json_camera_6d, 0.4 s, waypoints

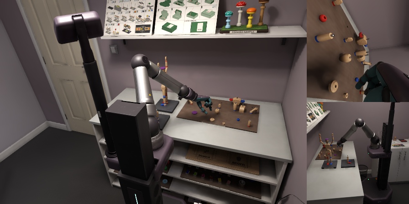R 370 59 1349, 50 87 2, 76 -45 46, 18, tips 15 24 124, 15 70 125, 7 44 74, -10 40 66, -22 39 60. Base. Camera 859, -10 -86 -50
{"arm": {"position": [0.370, 0.059, 1.349], "rotation": [-0.409, 0.219, 0.886, 0.764, -0.449, 0.464], "gripper": 0.018, "thumb": [0.015, 0.024, 0.124], "index": [0.015, 0.070, 0.125], "middle": [0.007, 0.044, 0.074], "ring": [-0.010, 0.040, 0.066], "little": [-0.022, 0.039, 0.060]}, "base": [0.000, 0.000, 0.000]}

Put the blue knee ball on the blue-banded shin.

{"arm": {"position": [0.554, 0.084, 1.350], "rotation": [-0.239, 0.144, 0.960, 0.921, -0.279, 0.271], "gripper": 0.017, "thumb": [0.015, 0.024, 0.124], "index": [0.015, 0.070, 0.125], "middle": [0.007, 0.043, 0.074], "ring": [-0.010, 0.040, 0.065], "little": [-0.021, 0.039, 0.060]}, "base": [0.000, 0.000, 0.000]}
